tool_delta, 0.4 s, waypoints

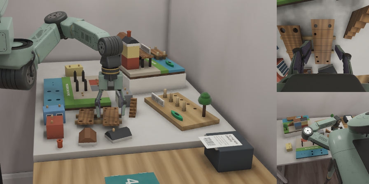R -91 608 1395, 0 100 -1, 100 0 7, 75. Base. Camera 645, 1 36 93, 100 -2 0

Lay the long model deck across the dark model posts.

R500500505500500500500 B500500500
